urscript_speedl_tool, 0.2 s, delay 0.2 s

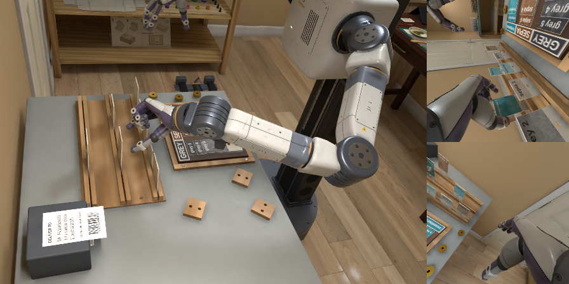R -47 539 1086, 0 100 0, -95 0 -30, 96, tips 15 -12 123, 21 106 124, 4 106 125, -13 107 122, -28 104 102. L -83 629 679, -74 64 -21, 28 0 -96, 42, tips 15 -8 125, 15 -86 126, 6 -44 74, -10 -40 66, -21 -39 59. Camera 731, 11 67 74, 99 -17 0

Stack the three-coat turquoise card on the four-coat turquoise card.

speedl(in_tool([0.000, 0.000, 0.000, 0.00, 0.00, 0.00]), a=5) # right
rq_move(0) # right
set_thumb([0.000, 0.000, 0.000]) # right
set_index([0.000, 0.000, 0.000]) # right
set_middle([0.000, 0.000, 0.000]) # right
set_ring([0.000, 0.000, 0.000]) # right
set_little([0.000, 0.000, 0.000]) # right
speedl(in_tool([0.001, -0.001, 0.072, 0.00, 0.00, 0.00]), a=5) # left
rq_move(145) # left
set_thumb([0.000, 0.000, 0.000]) # left
set_index([0.000, 0.000, 0.000]) # left
set_middle([0.000, 0.000, 0.000]) # left
set_ring([0.000, 0.000, 0.000]) # left
set_little([0.000, 0.000, 0.000]) # left
